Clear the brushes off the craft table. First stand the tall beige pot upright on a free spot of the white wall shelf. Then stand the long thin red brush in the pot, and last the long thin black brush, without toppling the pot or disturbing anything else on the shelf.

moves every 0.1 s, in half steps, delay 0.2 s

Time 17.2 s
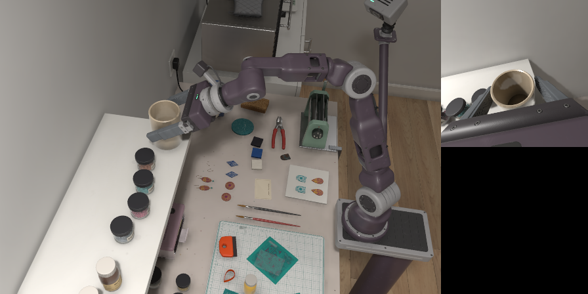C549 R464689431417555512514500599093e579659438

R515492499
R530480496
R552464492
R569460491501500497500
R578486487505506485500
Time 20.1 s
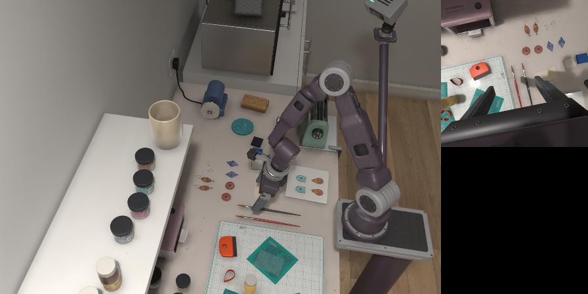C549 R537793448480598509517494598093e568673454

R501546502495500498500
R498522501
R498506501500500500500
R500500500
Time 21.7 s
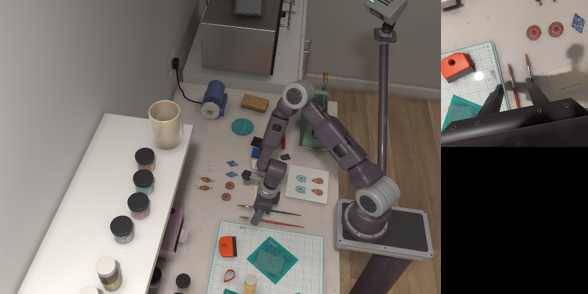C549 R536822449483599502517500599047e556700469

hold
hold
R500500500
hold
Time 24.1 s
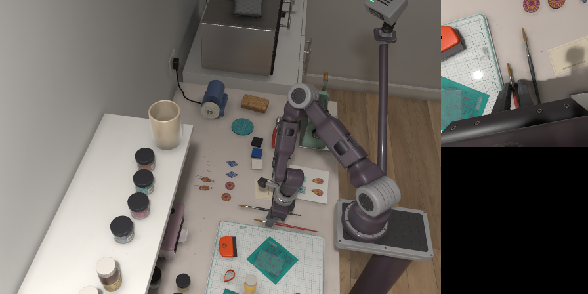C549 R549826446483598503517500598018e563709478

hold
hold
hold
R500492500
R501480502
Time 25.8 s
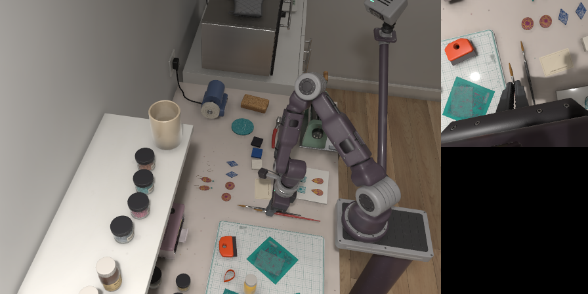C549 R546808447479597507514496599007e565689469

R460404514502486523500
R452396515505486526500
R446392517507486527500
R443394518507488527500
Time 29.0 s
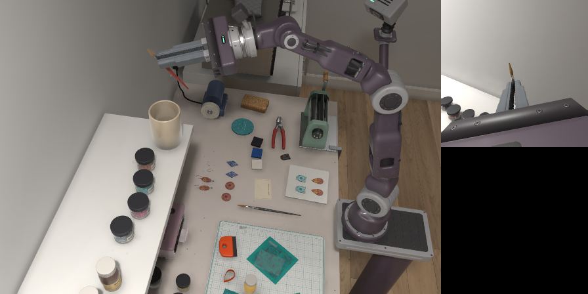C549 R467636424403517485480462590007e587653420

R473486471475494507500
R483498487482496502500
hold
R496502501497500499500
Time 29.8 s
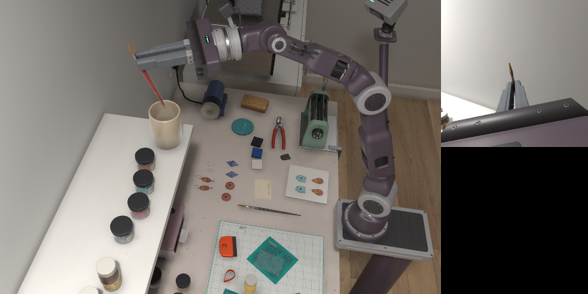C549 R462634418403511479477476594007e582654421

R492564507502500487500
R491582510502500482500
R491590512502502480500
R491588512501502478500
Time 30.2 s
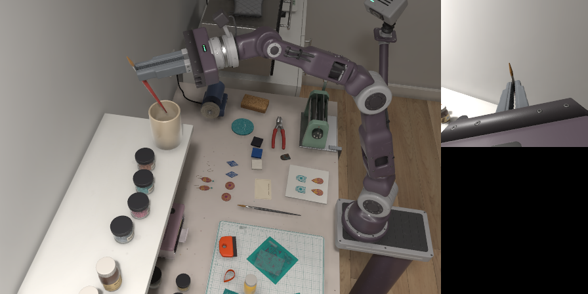C549 R461646420404518479476477594007e582654422

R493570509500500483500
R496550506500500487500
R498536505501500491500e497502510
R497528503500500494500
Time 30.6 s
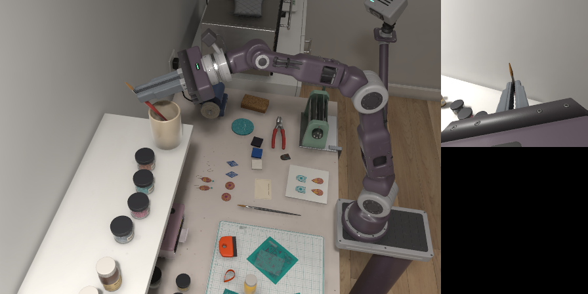C549 R459662422407530480474480594007e581655423

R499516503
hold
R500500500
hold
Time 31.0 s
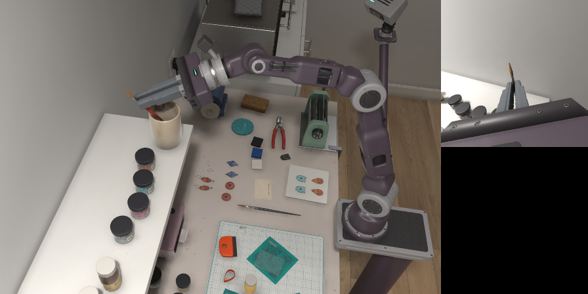C549 R459664422407532480473481594007e581655424

R500500500502500499533
hold
R500500500500500500500
hold
hold
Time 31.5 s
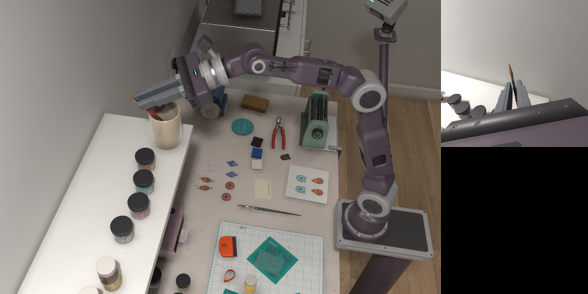C549 R459664422407532480473480594040e580655424

hold
R502498499
R516494503
R534488507
R558482514499502498500
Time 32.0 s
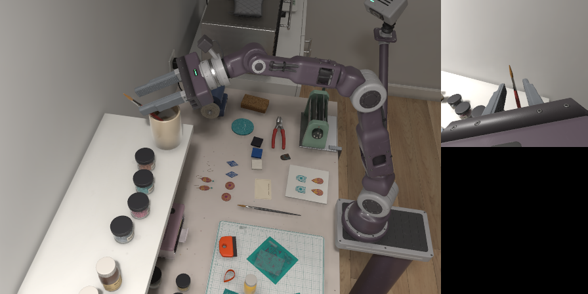C549 R461664423407532480473480594040e581655424

R576480518501504497500
R589504524503512490500
R593534531502520482500
R587562535501524478500
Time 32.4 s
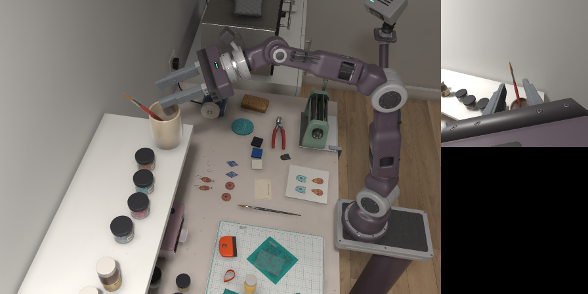C549 R477663427408536486478480596040e594651418

R578580536502522476500
R569592535500520477500
R563598533500518477500
R558602533498516477500
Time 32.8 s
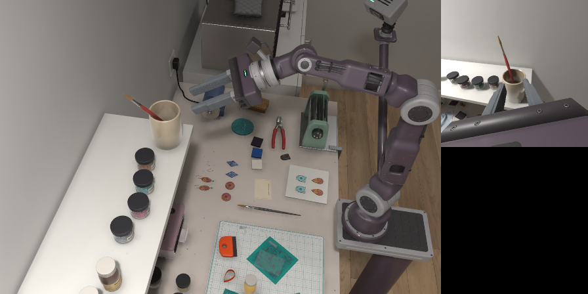C549 R492679434413549500490482598040e605650408

R555604530498514477500
R550606527496512478500
R545606525496510478500
R545606525497510480500
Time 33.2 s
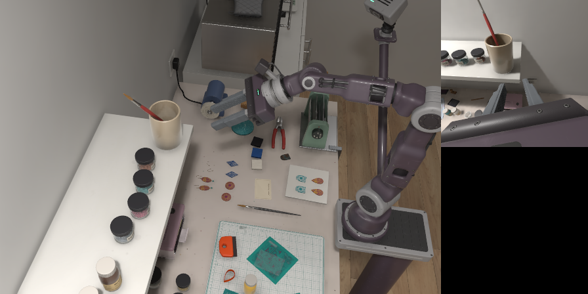C549 R502698440420560507496484599040e608650405

R545604525497510480500
R544606523495508480500
R544608523495508480500
R544606523495506480500
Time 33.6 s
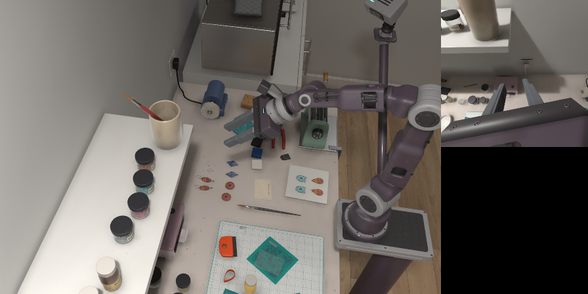C549 R511720445429570510501487599040e606650408

R546604522495506480500
R548602521496506482500
R550604521496508482500
R552604520493508481500
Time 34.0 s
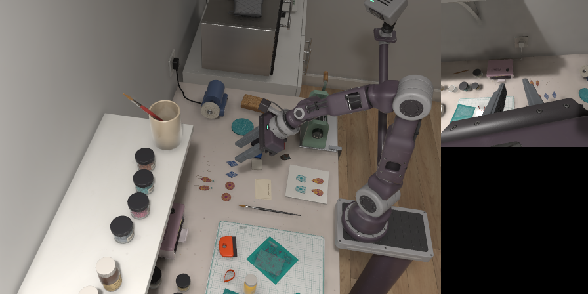C549 R521745450440580511504490599040e600650416

R553604519493506481500
R555602519493506481500
R553602518493506481500
R552602516494506483500
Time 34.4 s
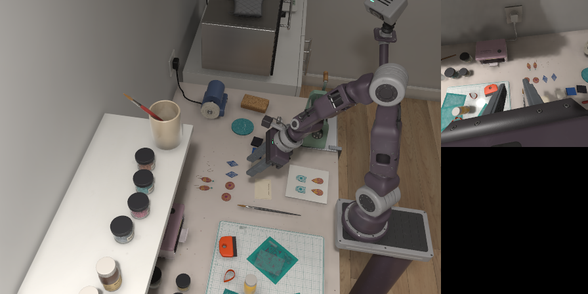C549 R531766454451587509508494600040e591654430

R552604516494508483500e451550589
R549604513492508484500e446560589
R539604510493506486500
R529596509494506489500
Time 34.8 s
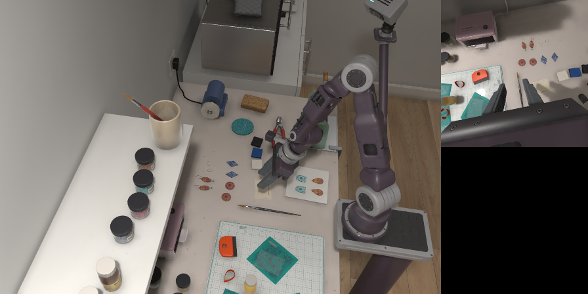C549 R541788457462592506512498599040e581664450

R519586506497506492500
R506566504499506496500
R499546503499504498500
R496522501
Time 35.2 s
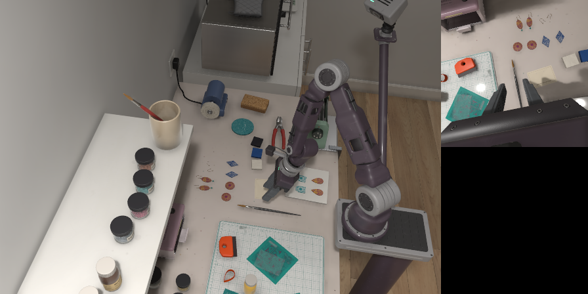C549 R544804458466594505516500599040e572680466

R498508501
hold
hold
R496512499500500500490
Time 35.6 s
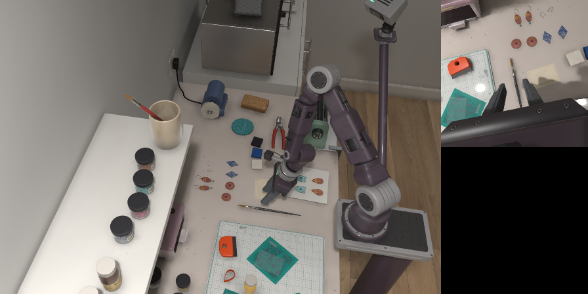C549 R544807458466594506516500599040e571684468

R490528501
R484544503
R480554505
R482554504
R484546503
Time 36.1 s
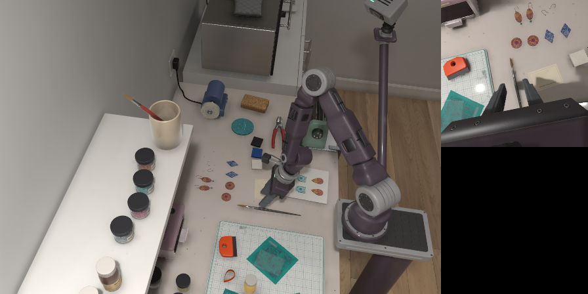C549 R541815459466594505516500599030e566693472

R488534502
R492524501e484524502
R494520500
R492516503
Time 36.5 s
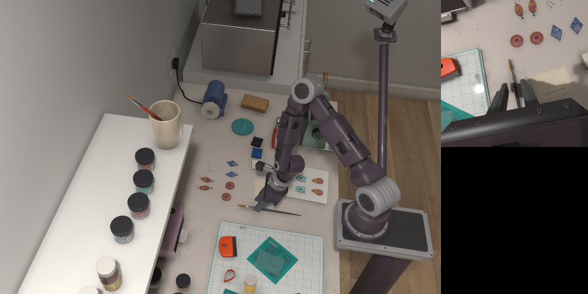C549 R538823459466594505516500599030e563701474

R496510501
hold
hold
hold
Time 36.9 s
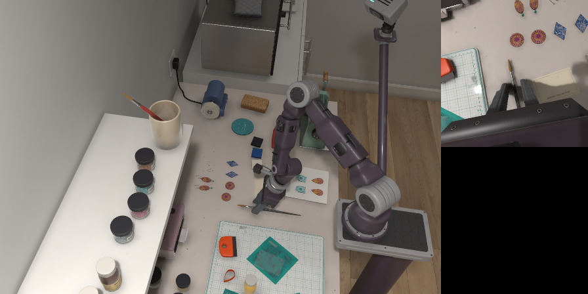C549 R537825460466594506516500599030e561704475

R500500500500500500470
hold
hold
hold
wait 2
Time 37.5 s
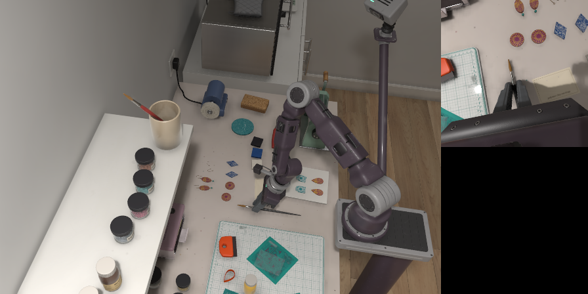C549 R537825460466594506516500599007e561704475

R500494500
R500480500
R498466501503502501500
R496454501504502501500
R494452502505502502500
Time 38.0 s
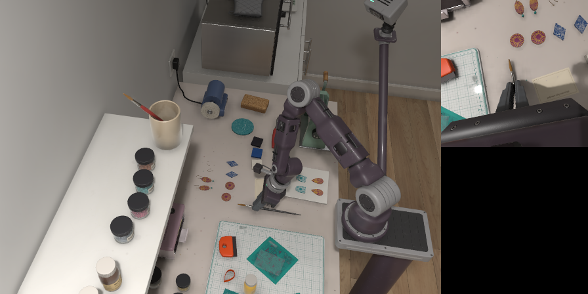C549 R537821460466594506517499599007e562700473

R494460502505502502500
R494474502
R498488501502502499500
hold
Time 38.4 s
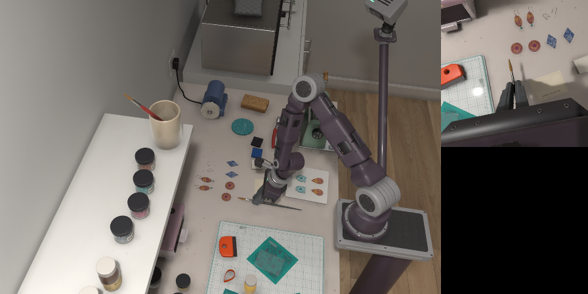C549 R536813460465593510518496598007e563691468

hold
R496484499501502504500
R490462501505504507500
R482438504508506510500
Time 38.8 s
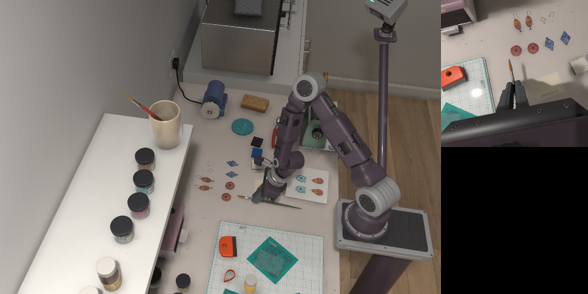C549 R536812460465593511519496598007e563690468

R474422505511508513500
R465408504514510516500
R457398504517510519500
R452394502516508522500
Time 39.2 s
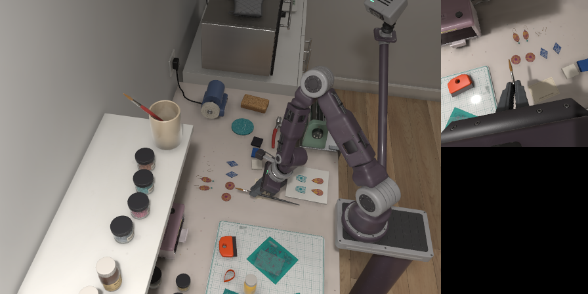C549 R531796461457588520525490596007e567677459

R448394501517508524500
R445396500517508524500
R445396500517508524500
R445394500515508524500
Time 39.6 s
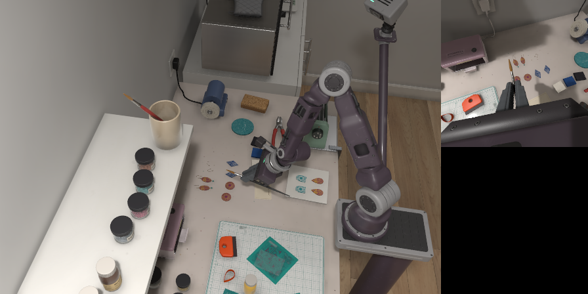C549 R522777461447579531532485593007e574664443

R445394500515508524500
R447394500513506525500
R449394499513506525500
R449392499512506523500
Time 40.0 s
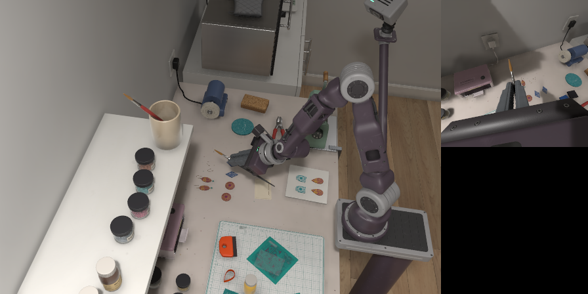C549 R511755460437566542540481590007e582656430

R449392499512504523500
R451392500512502521500
R453392498512502521500
R455392499510502522500
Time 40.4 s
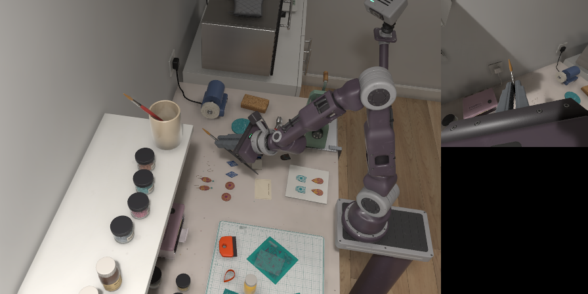C549 R501733460429551549547481586007e588653422

R455390499510502522500
R455392499509502520500
R457392498509502518500
R459392497509500518500
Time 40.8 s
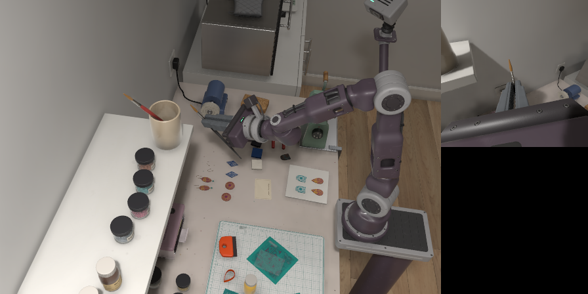C549 R490708459424536554551483584007e592651418

R459388497509498518500
R461390497509498518500
R463390496509498518500
R464390494509498518500
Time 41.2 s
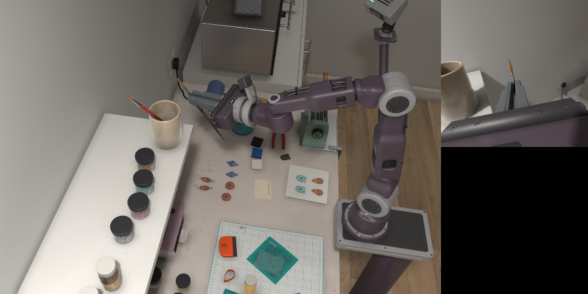C549 R482686459420523555553485583007e593651417

R463390492508498516500
R466390487506498517500
R466390482504496518500
R467392478500494519500
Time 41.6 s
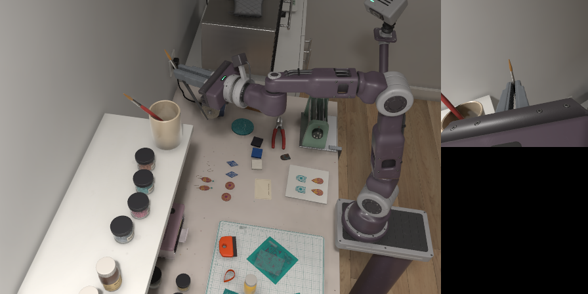C549 R475666457418513556554487583007e591652418

R468396475496494518500
R467410473486492520500
R470430475477492519500
R474460480471494514500
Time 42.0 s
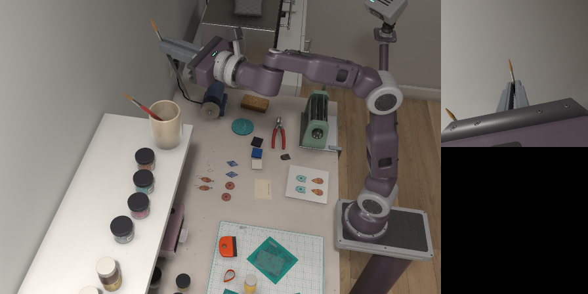C549 R469644452415504553552495585007e584654421

R481490488471496508500
R487506492479496505500
R492510496486498503500
R497506497492498501500
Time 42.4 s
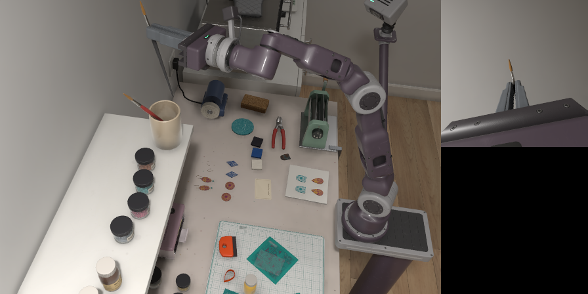C549 R464637448413507548549516586007e579656423

hold
hold
R501518497
R504536494
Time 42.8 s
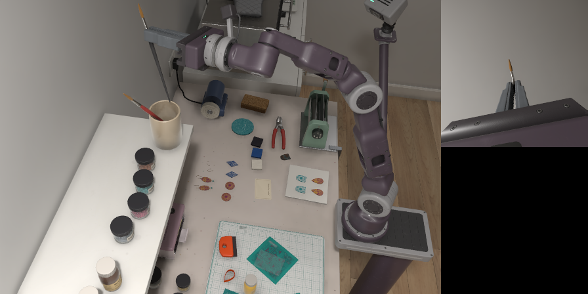C549 R464638448412509547547521586007e578656424

R507558489
R508576487
R507582483
R507578485
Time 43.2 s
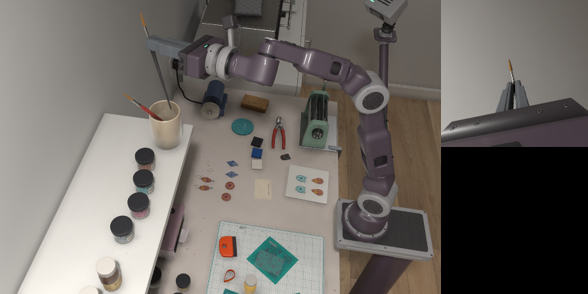C549 R465647446412508546547521586007e584654421

R506564487
R506546492
R502534495
R502526495
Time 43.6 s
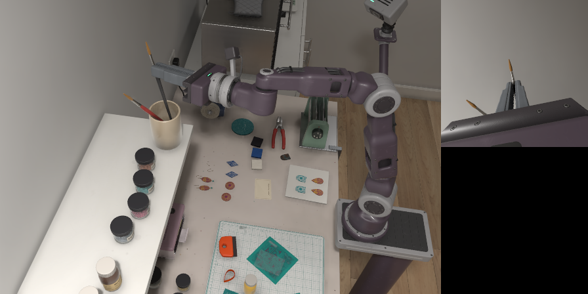C549 R466662443412509546547521586007e586653418

hold
R499504498
hold
hold
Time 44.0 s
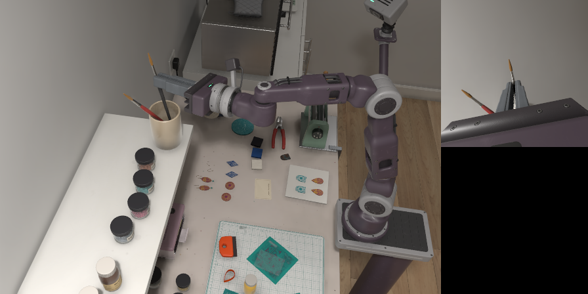C549 R467665442412509547547521586007e586653417

R500500500500500500533
hold
hold
hold
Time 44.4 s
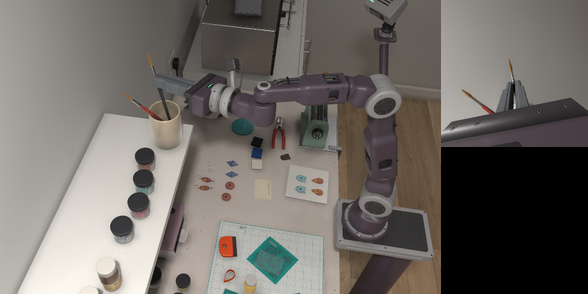C549 R466665442412509547547521586028e586653417

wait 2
R502500499
R513498493
R525496487
R537492479
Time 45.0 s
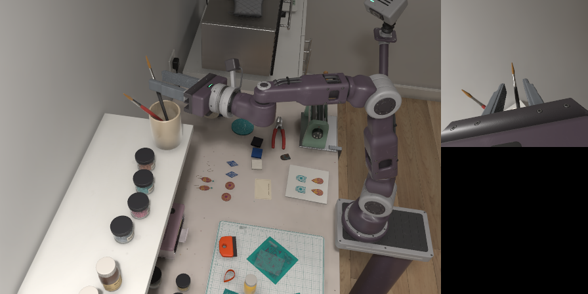C549 R467665442412509547547521586040e587653417

R550490472
R566486464
R575486459
R575488459
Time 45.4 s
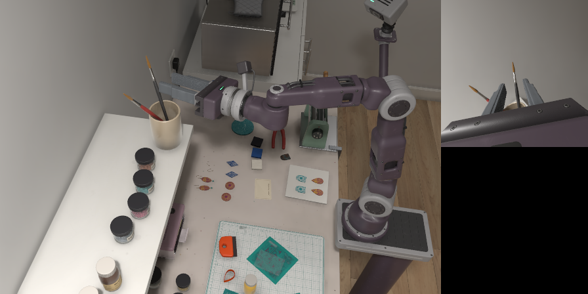C549 R476664437412509546547521586040e597650412

R566492464
R550494472
R534496482
R518498490
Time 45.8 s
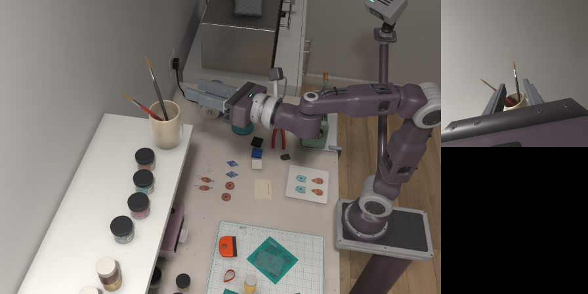C549 R491661430412509546547521586040e611650406

Re505502490
hold
hold
R500500500
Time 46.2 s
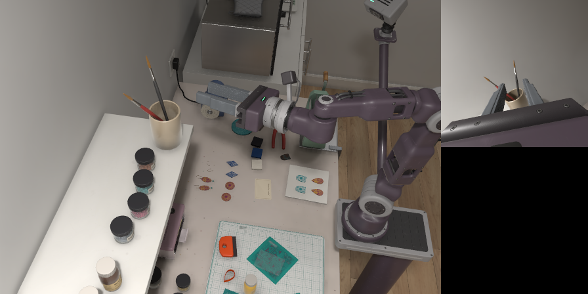C549 R494661428412509547548521585040e613650404

hold
hold
hold
hold
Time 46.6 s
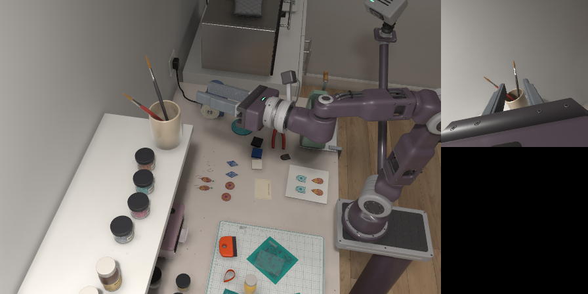C549 R494661428412509547547521586040e613650404

hold
hold
hold
hold
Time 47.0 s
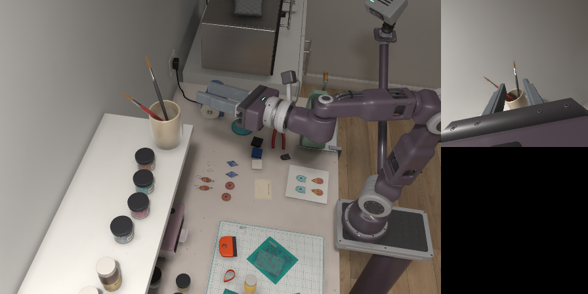C549 R494661428412509547547521586040e613650404

done
